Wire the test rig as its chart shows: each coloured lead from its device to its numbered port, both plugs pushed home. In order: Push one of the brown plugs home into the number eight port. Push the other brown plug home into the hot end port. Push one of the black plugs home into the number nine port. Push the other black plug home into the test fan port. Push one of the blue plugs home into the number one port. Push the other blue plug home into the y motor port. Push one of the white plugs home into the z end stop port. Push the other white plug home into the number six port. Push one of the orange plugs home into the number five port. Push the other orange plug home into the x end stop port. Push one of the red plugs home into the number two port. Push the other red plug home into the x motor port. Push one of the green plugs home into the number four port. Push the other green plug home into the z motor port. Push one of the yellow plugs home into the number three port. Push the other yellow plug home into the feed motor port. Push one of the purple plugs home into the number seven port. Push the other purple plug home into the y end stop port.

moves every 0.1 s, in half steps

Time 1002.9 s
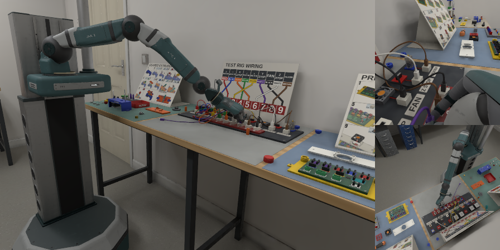C515 R562559501546575548568505427000t515538624i516558626m507545563e446467500

R493518498
R493520498
R494520500
R496522501
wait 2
R499516501
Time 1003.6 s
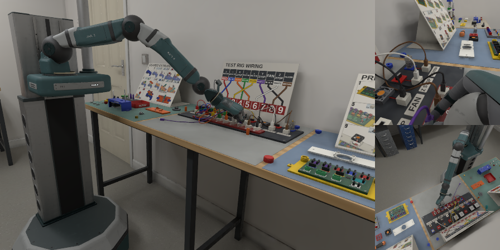C515 R562559501546575548568504427000t516538624i516558626m507545563e446467500

R499510501
R499508501
R500508500
hold
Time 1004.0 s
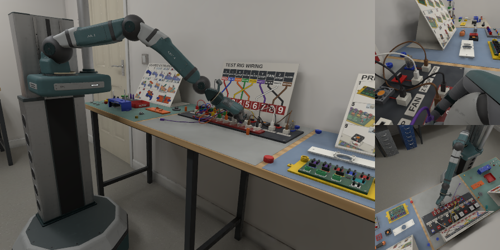C515 R562559501546575548568505427000t515538624i516558626m507545563e446467500

hold
R499504501t502519492i503481492
R499500501t501505499i501495499
Rt500498500i500501500
Rt501496500i500503500
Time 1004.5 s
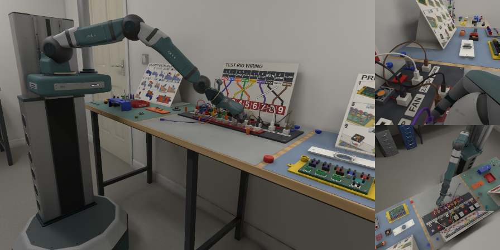C515 R562558501545575548568505427001t515536624i516560626m507545563e446466500

Rt500493500i499505499m500500501
R499498499t500493500i499505499m500498504
R489478488500502500500t500496500m500499504
R480456478500504500500i500501500m500499507
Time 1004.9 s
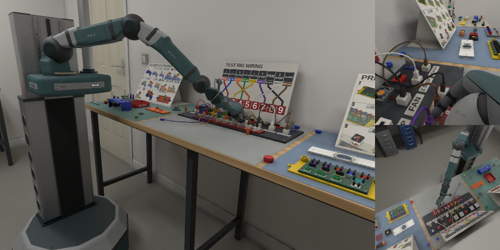C515 R561557500545576548568506427010t515530624i515565625m507544566e446465500

R475434476i500499500m500500505
R478426479500502500500m500501504
R484432485500502500500m500500502
R489448488m500500502
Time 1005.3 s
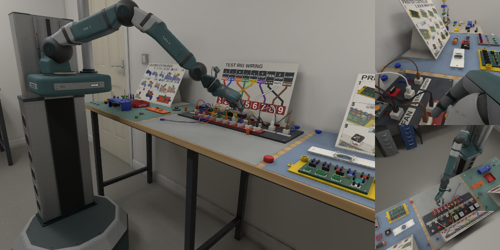C515 R557543496547575546566505425010t515529624i515564625m507544571e441452499

R495472494m499500502
Rm499500502
hold
R500500500500500500500m500500501
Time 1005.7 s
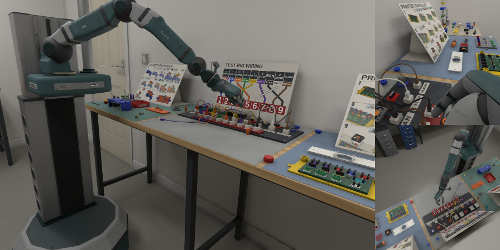C515 R556540495547576546566505425009t515529624i515564625m506543574e439449498

B501500500
B508500501
B520500502
B536500504
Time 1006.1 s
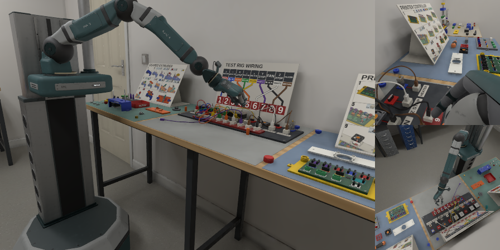C515 R559539492547576546566505425009t515529624i515564625m506543574e442449496

B549500506
B558500508
B562501509
B563501509
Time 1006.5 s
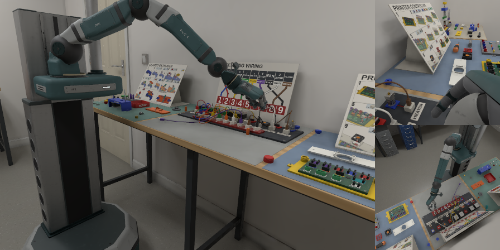C515 R577540481545575547568505427009t515529624i515564625m506543574e458449483

B559501507
B552500504
B541500504
B527500503
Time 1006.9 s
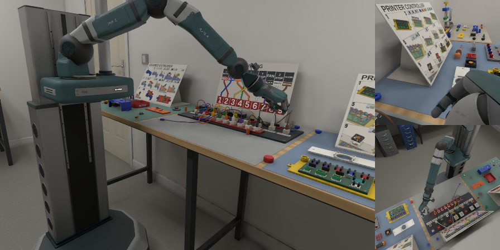C515 R592540469545576548569505428009t515529624i515564625m506543574e474449469

B512500503
hold
hold
R499500499
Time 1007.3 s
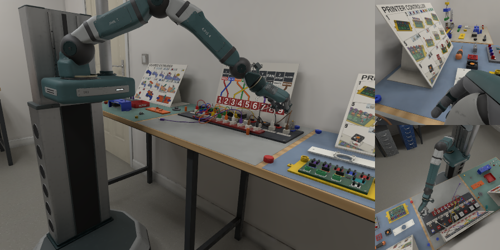C515 R593540470545576548569505428009t515529624i515564625m506543574e477449468

hold
hold
hold
R481498509505502509500
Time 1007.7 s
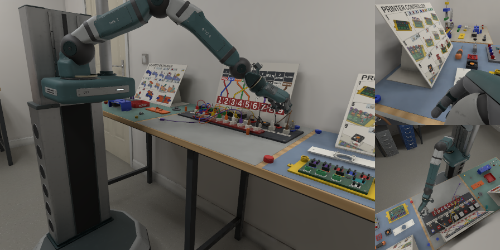C515 R593540469544576548569506428009t515529624i515564625m506543574e476449468

R461498520509504519500
R444496530513506526500
R435496536513506532500
R429496541513508534500
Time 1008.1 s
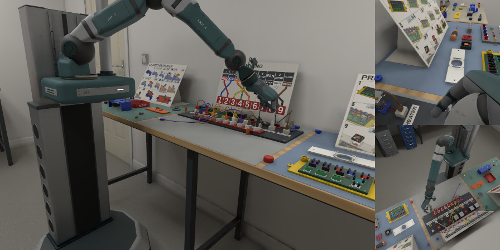C515 R581539476532579553563524426009t515529624i515564625m506543574e472442470

R425496542513508534500
R423496544511510536500
R425496542511510539500
R426496544508510539500
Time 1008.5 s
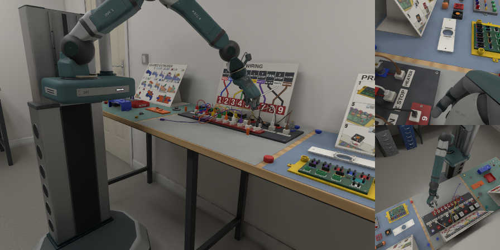C515 R565539484516580557548544425009t515529624i515564625m506543574e467435473

R423496544507510540500
R422496545506510538500
R422496545504510540500
R423498547501508540500
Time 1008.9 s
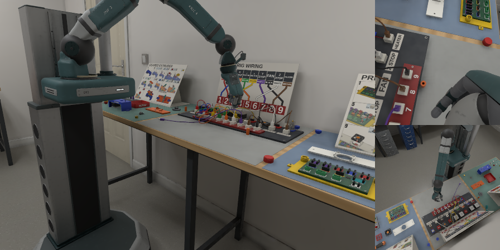C515 R548538492499580559529557423009t515529624i515564625m506543574e463431477

R423498547498508540500
R422498545498508540500
R422496545496508539500
R420496546493508539500
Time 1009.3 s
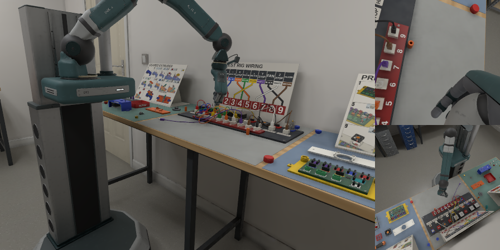C515 R531537501481579558508560421009t515529624i515564625m506543574e462430481

R420498546490508539500
R422498545489506538500
R422498545486504538500
R420496546486502538500
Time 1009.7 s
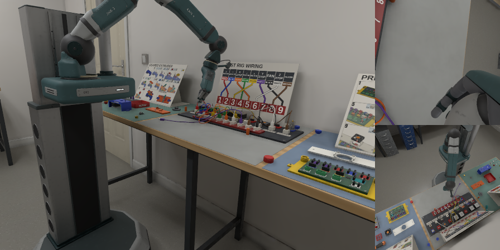C515 R514537510464577552490552415009t515529624i515564625m506543574e461430487

R422498545483500538500
R422498545480500535500
R423500544477498534500
R425504545476496533500
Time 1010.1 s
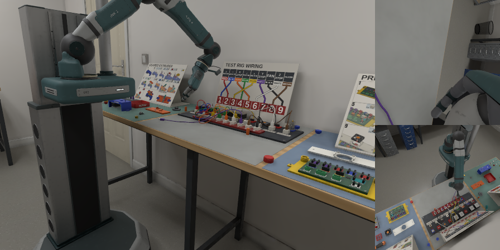C515 R497536519446573541480535409009t515529624i515564625m506543574e461433496

R425512545475494532500
R426530544473492527500
R429548541474492524500
R438564536475492520500
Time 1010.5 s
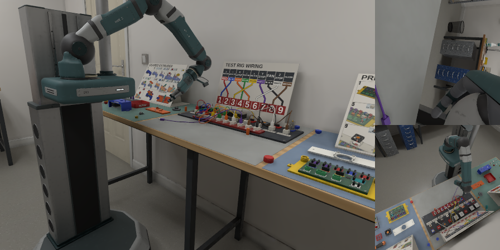C515 R481543527431568524480513403009t515529624i515564625m506543574e462441507

R449570531478492518500
R461564523482492513500
R471548516487494509500
R484526506
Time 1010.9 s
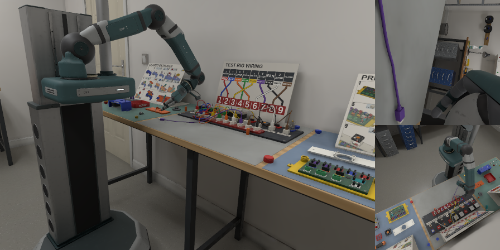C515 R473555532424564512484500401009t515529624i515564625m506543574e464453517

hold
hold
hold
hold
R500500500
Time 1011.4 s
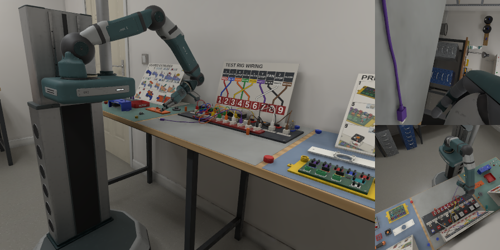C515 R473555531424564512484500401009t515529624i515564625m506543574e464454518

R500514500t500499500i500501500
R503542500
R503560500
R503560500
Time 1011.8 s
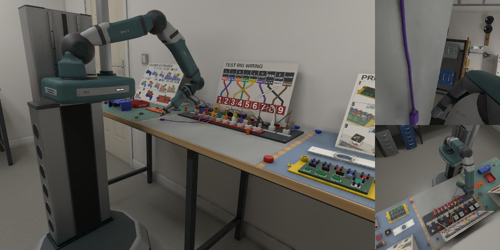C515 R473560532424564512484500401011t515529624i515565625m506543574e466460519

R500542500
R500520500
hold
hold
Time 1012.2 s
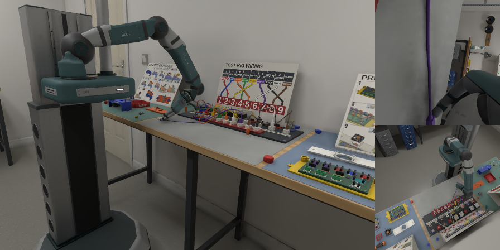C515 R474567532424564512484500401011t514529624i515565625m506543574e467464520

Rt501505500i500496500
hold
R499504499i501495500
Rt501504500i501494500
Rt501504500i501494500
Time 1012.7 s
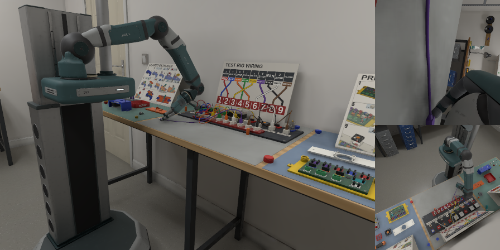C515 R474567532424564512484500401006t514533624i515564626m506543574e467464520

Rt501504500i501493499
Rt500504500i501491499
Rt500504500i501491499
Rt500504500i501490499
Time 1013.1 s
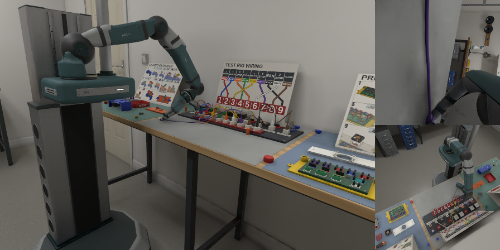C515 R473567532424564512484499401001t515537625i515562627m506543574e467464520

Rt501503499i502492498
Rt501508497i502486495m500500498
Rt502513495i503481493m500500497
R501490499t501513495i503481493m500500497
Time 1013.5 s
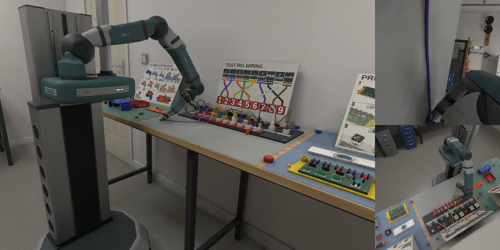C515 R473567532424564512484499401000t515538624i515561627m506544573e467464520

R504462499503500497500t501514495i503480493m500500497
R514436495510500493500t502512496i503484495m500500497
R530426491519502488500t501508498i502490497m500500497
R544436489526502481500t501507498i501491497m500500497
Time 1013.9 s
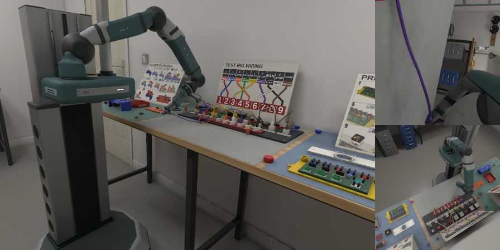C515 R476557531427567517484507402000t515537624i516558626m506544569e465453516

R553454487529502478500t501508497m500500497
R554468488531500474500t501509497i501492497m500500497
R556474487529498473500
R554476488528496471500
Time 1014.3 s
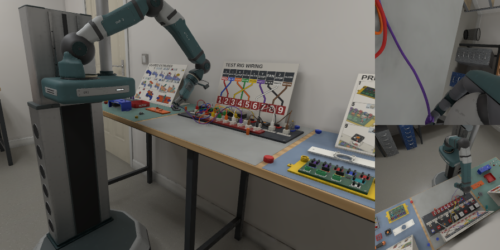C515 R488549529439573532487530406000t515536624i516558626m506544566e463441507

R554476488527496470500
R556476489525494468500
R556476489522494468500
R554476491522492468500
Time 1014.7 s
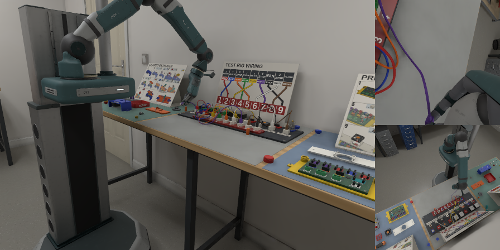C515 R500545527453577544499549413000t515536624i516558626m506544565e459433500

R556476489521492467500
R553476489520490465500
R554476488517490465500
R553476489515490467500t502510497m500501499
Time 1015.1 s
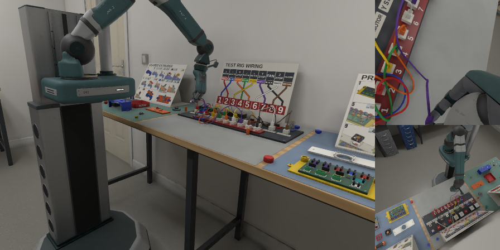C515 R512540525468579552517559421000t515536624i516558626m506544565e455427494

R551478491513490467500t502509498i501492498
R543480493511492471500
R533486494508494476500t501509497i501491497
R523490495505496485500
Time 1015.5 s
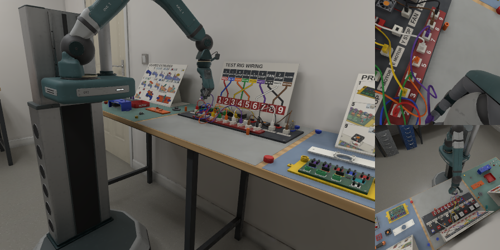C515 R522536524481580557534560427000t515537625i516559626m506545564e452423491

R510496496502498493500
Ri501491498
hold
hold
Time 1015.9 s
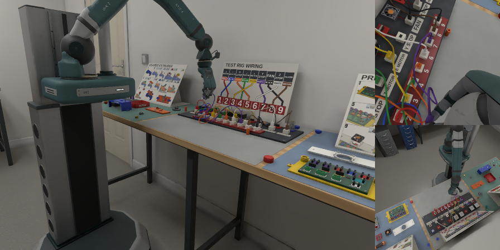C515 R523535524483580558537559428000t515537624i515559627m506545564e452423490

hold
hold
B497500496
B489500484
